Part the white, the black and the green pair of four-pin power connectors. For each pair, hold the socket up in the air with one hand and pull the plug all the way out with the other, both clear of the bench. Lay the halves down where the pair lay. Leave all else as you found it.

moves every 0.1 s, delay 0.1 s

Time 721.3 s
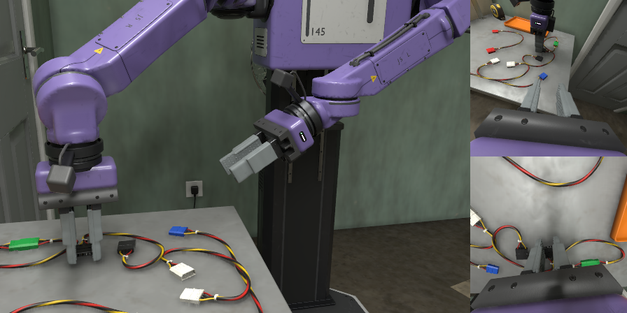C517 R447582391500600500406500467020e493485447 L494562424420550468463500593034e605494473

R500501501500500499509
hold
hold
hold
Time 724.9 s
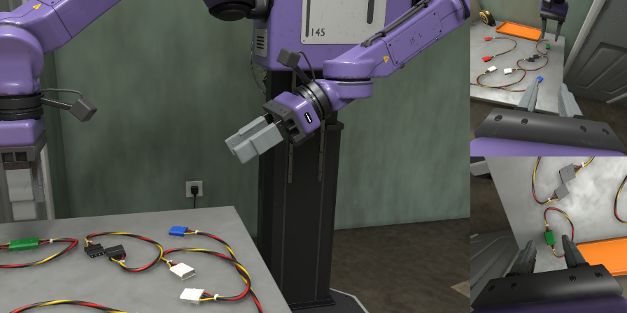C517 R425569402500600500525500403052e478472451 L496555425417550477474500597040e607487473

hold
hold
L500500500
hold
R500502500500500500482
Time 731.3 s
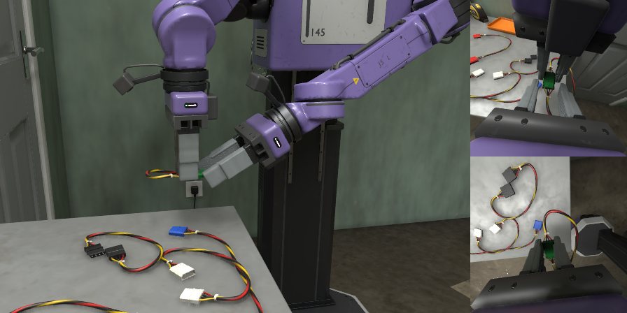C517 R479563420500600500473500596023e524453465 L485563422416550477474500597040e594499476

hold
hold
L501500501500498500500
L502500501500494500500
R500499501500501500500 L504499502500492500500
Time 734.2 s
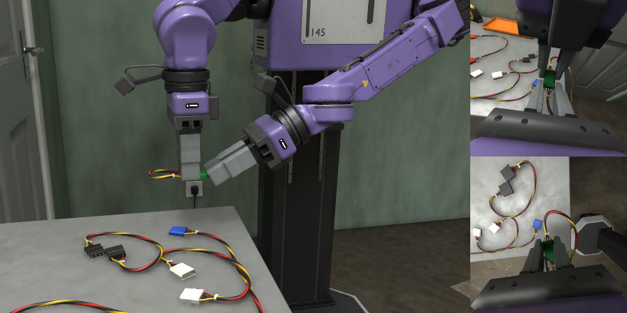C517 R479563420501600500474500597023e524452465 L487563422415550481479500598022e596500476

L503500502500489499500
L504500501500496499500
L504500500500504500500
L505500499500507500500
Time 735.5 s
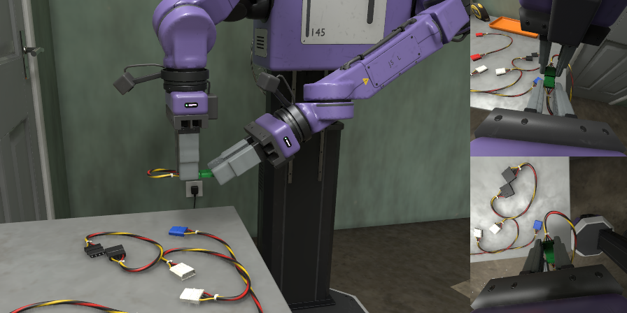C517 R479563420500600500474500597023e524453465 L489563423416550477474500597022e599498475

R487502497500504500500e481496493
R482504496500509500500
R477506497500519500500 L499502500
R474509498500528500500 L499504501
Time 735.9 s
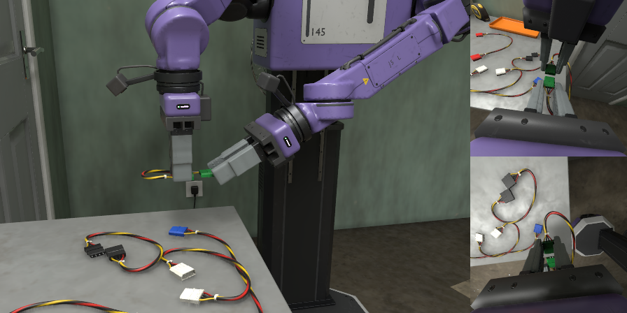C517 R476563419500600500477500597023e519452463 L489563423416550477474500597022e598498475

R474511500500538500500 L499508502
R474512501499545500500 L499511502
R475512503499550501500e497521488 L498515503
R475512504499552501500 L497518503
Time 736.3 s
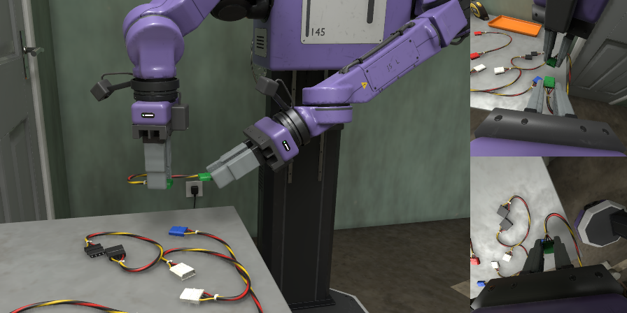C517 R467567419500600500514500599023e517457459 L488565423416550477474500597022e598500475

R475513504500552500500 L498519503
R476513503500552500500 L498517503
R476514503500551500500 L499513502
R477515502500549500500 L499509502
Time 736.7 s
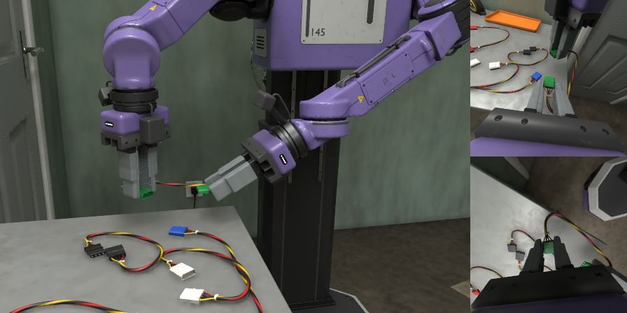C517 R459571420500600500567500574023e516465455 L487571424416550477474500597022e596505476

R480517503500543500500 L499505501
R484520502500534500500
R490522502500523501500
R494521501500513501500
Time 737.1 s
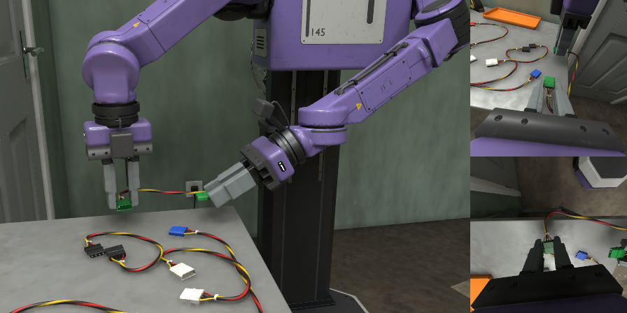C517 R452576421501600500594499533023e514473452 L487574425416550477474500597022e596507477

R497516501
R499511500499503500500
hold
R500503500500501500510
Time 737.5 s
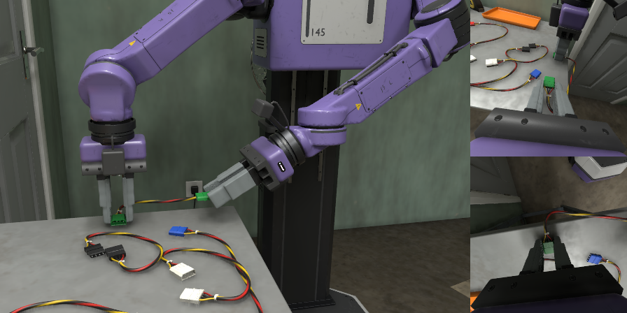C517 R451582421500600500598500521023e513478450 L487574425416550477474500597022e596507477

R500501500500500500509
hold
hold
hold
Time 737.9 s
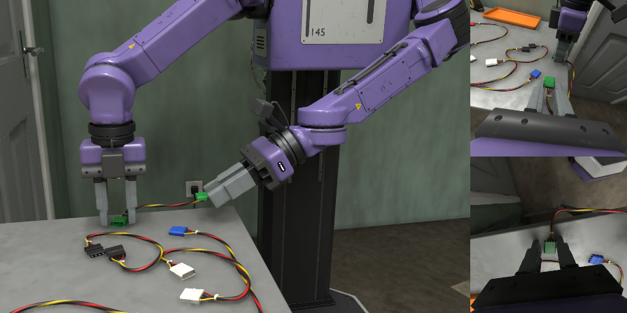C517 R451583421500600500598500521032e512479450 L487574425416550477474500597022e596507477

hold
R501495501500498500514
R503490501500496500500
R506483500500489500500e503484504
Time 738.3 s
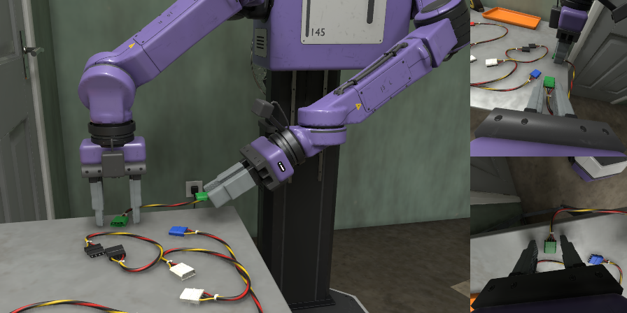C517 R451582421500600500598500522046e512478450 L487574425416550477474500597022e596507477

R510480500500481500500e505479506
R516479500500469500500e506475508
R521482500500459500500e508474510
R525486500500450500500e508474511
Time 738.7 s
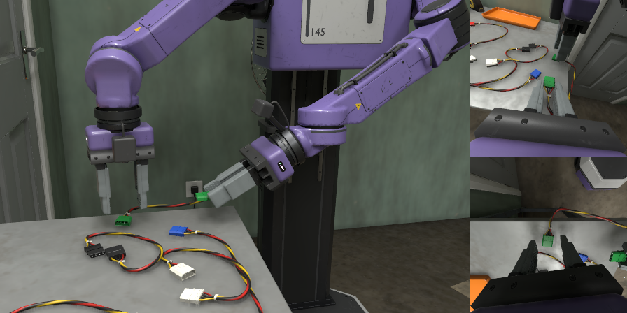C517 R454576421500600500590500544046e514472452 L487574425416550478474500597022e596507477

R527489500501445500490e506475511
R529492500501442500500
R529493500501441500500
R529494500500441500500
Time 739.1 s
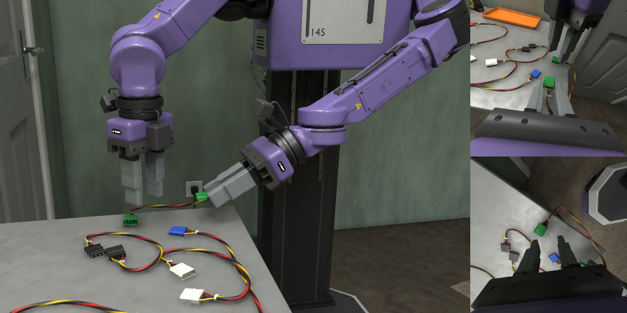C517 R463573421500600500549500587036e516464455 L487574425416550478474500597022e596507477

R529495500500444500500
R530498501500453500500
R530501503500463500500
R528504504500476499500e504490507
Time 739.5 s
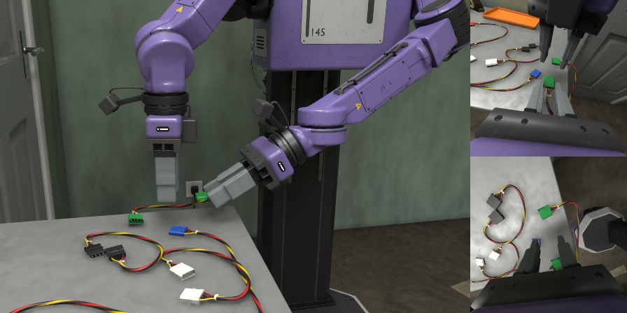C517 R472572421500600500490500600036e518458459 L487574425416550478474500597022e596507477

R524505505500486499500e501491505
R517505504e497492503
R511503503e496494502
R506502502e496496501
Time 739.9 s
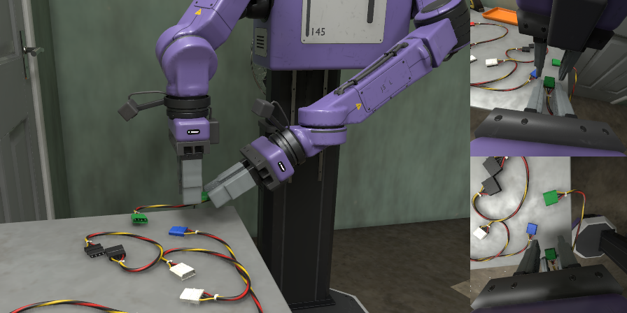C517 R480573423500600500474500597036e519455461 L487573425416550478474500597022e596507477

R503500501500500500464e498498501
Re499499500
hold
hold
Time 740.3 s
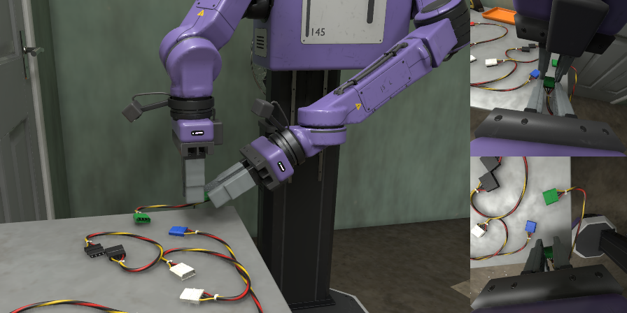C517 R481573423500600500474500596020e518454461 L487573425416550478474500597022e596507477

R500500500
hold
hold
hold
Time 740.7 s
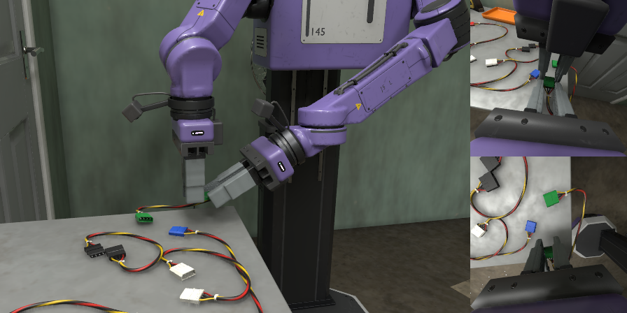C517 R481573423500600500474500596020e518454461 L487574425416550478474500597022e596507477

hold
hold
hold
hold
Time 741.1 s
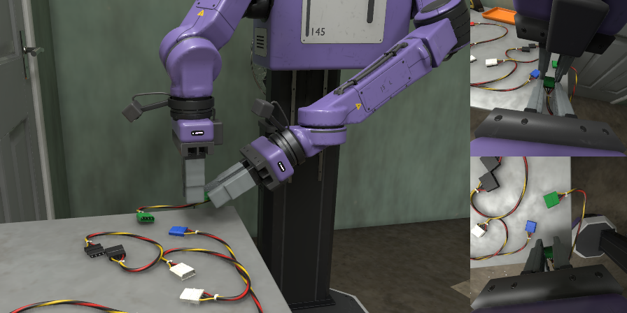C517 R481573423500600500474500596020e518454461 L487574425416550478474500597022e596507477

L501500500500500500512
hold
hold
hold
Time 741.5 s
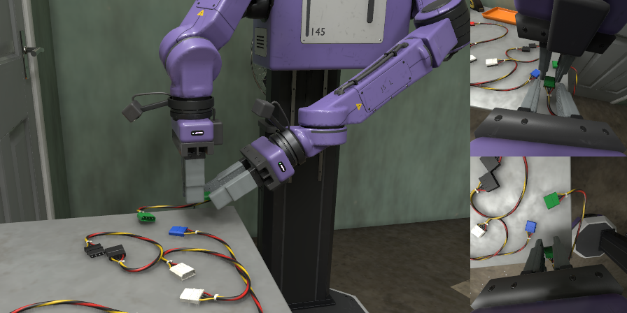C517 R481573423500600500474500596020e518454461 L487574425416550478474500597034e596507477

hold
L501497501
L504493502
R497499499 L509486503
R493497498500501500500 L513480503
R483496496500505500500 L515476504
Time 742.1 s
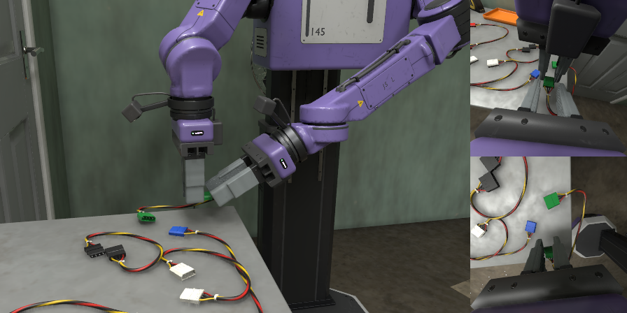C517 R481573423500600500474500596020e518454461 L488572425416550478474500597034e598505476

R473496493500510500500 L515476505
R460497490500519500500 L512480504
R452498487500527500500e478515485 L509485503
R445500485500534501500e475520483
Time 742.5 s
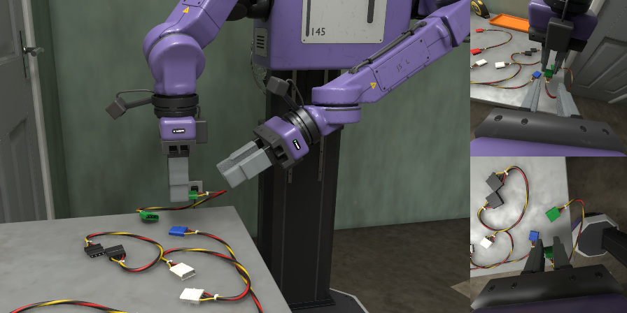C517 R473572421500600500483500599020e515455459 L493564426416550477474500597034e604497474

R442501484500538501500
R440502484500541501500
R440503484500542501500
R441503484499543501500
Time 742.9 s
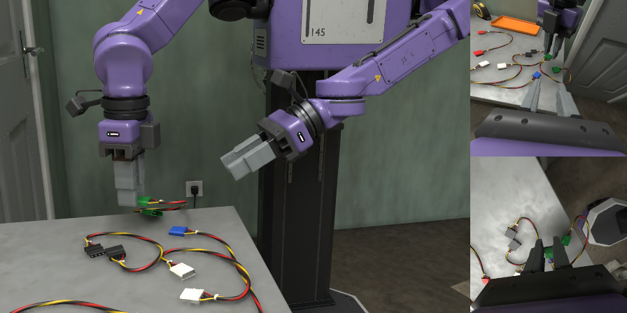C517 R455572416500600500523499597020e506462453 L494562427416550477474500597034e606495473

R442504484499543501500
R444505484499543500500
R447506484499542500500
R451508484499539500500e461534495
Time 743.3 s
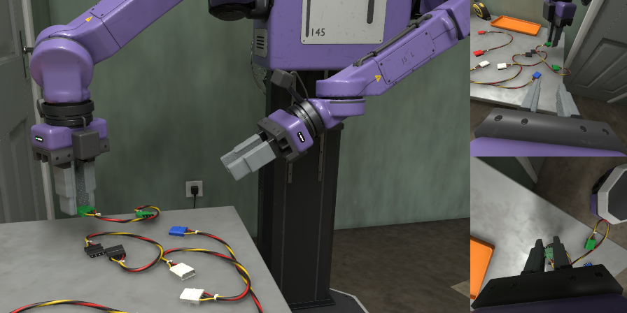C517 R436574411500600500566500575020e496474449 L494562427416550478474500597034e606495473

R455511485499535501500
R461514486499529501500
R466516488499523501500
R473516490499516500500
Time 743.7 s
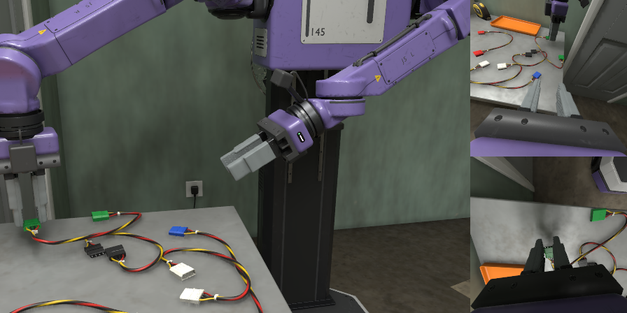C517 R421577406500600501591500542020e484485448 L494562427416550478474500597034e606495473

R479515493499511500500
R486511495499507500500
R491508497
hold
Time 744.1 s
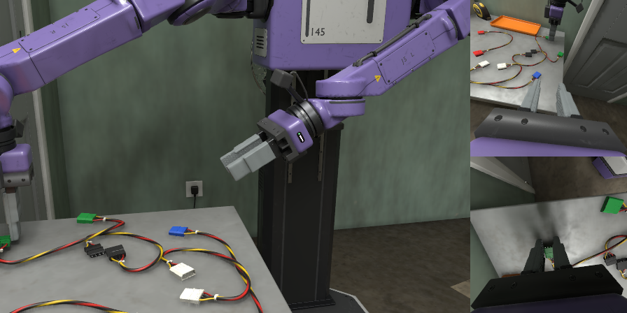C517 R413582403500600500596500528020e475494449 L494562427416550478474500597034e606495473

R499501499500500500510
R500500500500500500509
hold
hold
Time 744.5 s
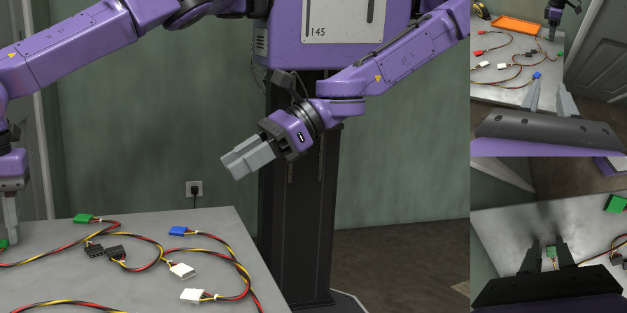C517 R412583403500600500596500526030e474495450 L494562427416550478474500597034e606495473

hold
hold
hold
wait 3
R501495500500500500513
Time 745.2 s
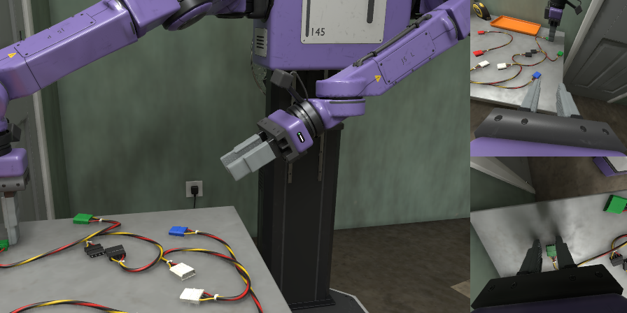C517 R412583403500600500596500526029e474495450 L494562427416550478474500597034e606495473

R502490501500499500500
R504483503500495500500
R507477505500490500500
R513475511500481500500 L501499500
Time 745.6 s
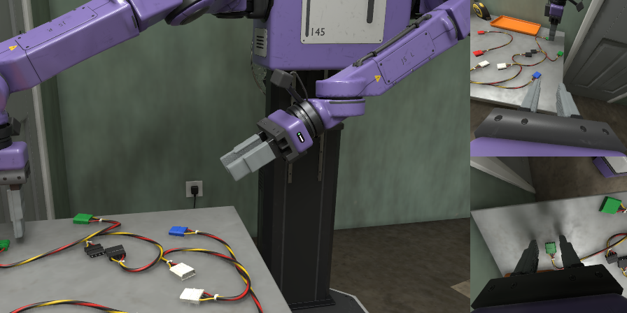C517 R413580403500600500596500529042e475493449 L494562427416550478474500597034e606495473

R520476516500472500500e524461497
R527481523501461500500e527455500
R533487528501453500504e526453503
R537491531501448500500e525454506
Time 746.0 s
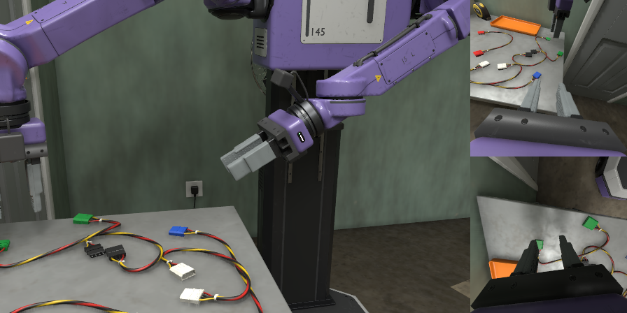C517 R419572408500600499582501558042e482482448 L494562427416550478474500597034e606495473

R537493532501447500506
R535494529501450500500
R532495526501455500500
R525496520501465500500
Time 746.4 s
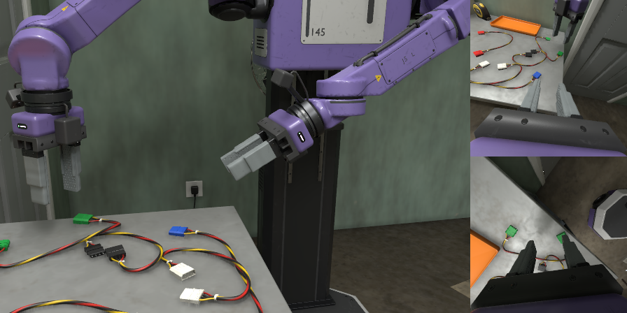C517 R430570418500600499538501593052e490467451 L494562427416550478474500597034e606495473

R517497515501476500500
R509498508501486499500
hold
hold
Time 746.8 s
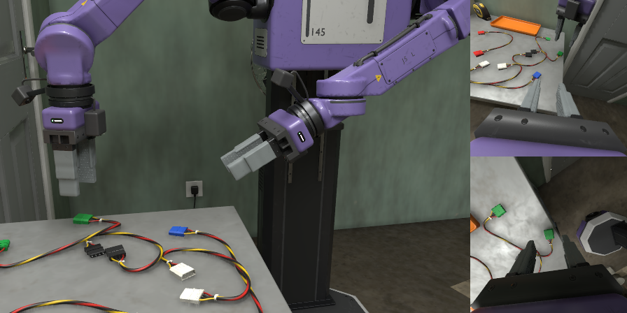C517 R436569422500600500511500599052e492460453 L494562427416550478474500597034e606495473

R501500500500500500500
R501500500
hold
hold
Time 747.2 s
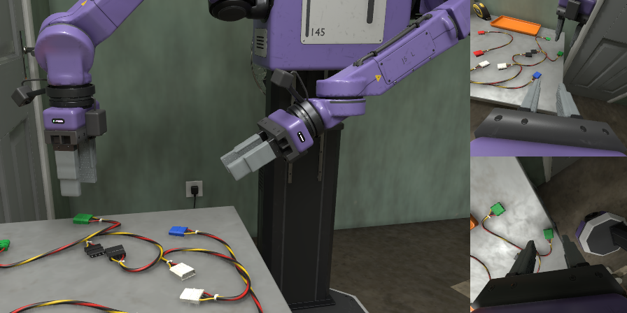C517 R436569423500600500510500599052e492460453 L494562427416550478474500597034e606495473

R500505500500500500482
R500511500
R501520500
R502526500
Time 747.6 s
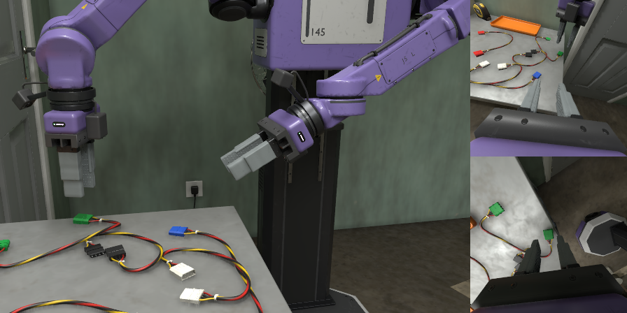C517 R436571422500600500510500599034e492461453 L494562427416550478474500597034e606495473

R502529500500501500500
R502528499e492517494
R501522500e492512496
R501514500
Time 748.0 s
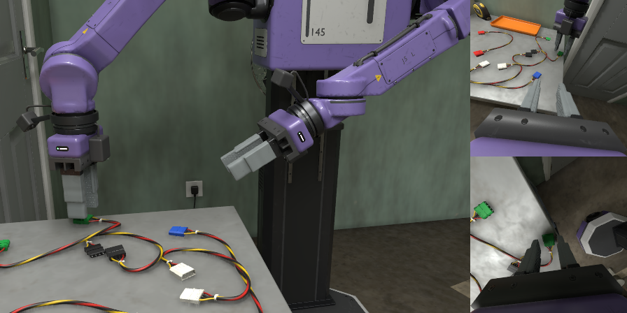C517 R437580422500600500511499599034e490466451 L494562427416550478474500597034e606495473

R501507500
R500503500500500500466
hold
R500500500
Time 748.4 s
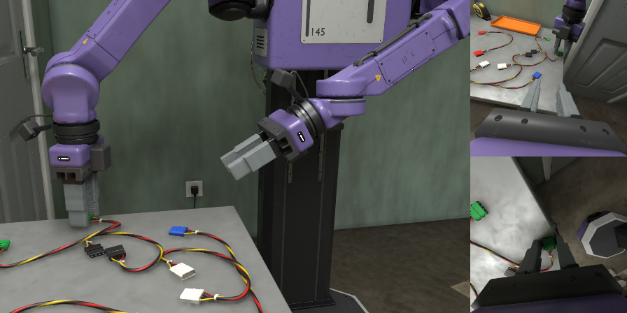C517 R437583422500600500511500599023e489468450 L494562427416550478474500597034e606495473

hold
hold
R500496500
R500492500
